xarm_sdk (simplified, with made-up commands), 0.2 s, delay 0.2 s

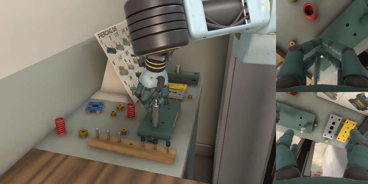R 361 -68 1016, 0 0 -100, 32 -95 0, 112, tips 19 -66 131, 19 66 131, -19 66 131, -19 -66 131. L 358 115 897, 14 -14 -98, -71 -71 0, 0, tips 19 7 130, 19 -7 130, -19 -10 131, -19 10 131. Base. Camera 166 850 1273, 28 -87 -40, -95 -30 -1
right.set_servo_cartesian([361.3, -67.8, 1016.5, -180.0, 0.0, 18.7])
right.set_gripper_position(850)
right.move_thumb(18.6, -65.9, 131.1)
right.move_index(18.6, 65.7, 131.2)
right.move_middle(-18.6, 65.7, 131.2)
right.move_ring(-18.6, -65.7, 131.2)
left.set_servo_cartesian([358.4, 115.4, 897.2, -179.9, -11.6, -44.9])
left.set_gripper_position(0)
left.move_thumb(18.6, 6.8, 130.1)
left.move_index(18.6, -6.5, 130.2)
left.move_middle(-18.6, -10.1, 131.5)
left.move_ring(-18.6, 10.2, 131.4)
base.move(0.0, 0.0, 0.0)

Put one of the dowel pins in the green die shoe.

right.set_servo_cartesian([361.1, -67.7, 1016.5, -180.0, 0.0, 18.7])
right.move_thumb(18.6, -65.8, 131.2)
left.set_servo_cartesian([358.4, 115.6, 893.3, -179.9, -11.6, -44.9])
left.set_gripper_position(9)
left.move_thumb(18.6, 10.8, 131.1)
left.move_index(18.6, -9.5, 130.2)
left.move_middle(-18.6, -10.0, 130.5)
left.move_ring(-18.6, 10.1, 130.3)
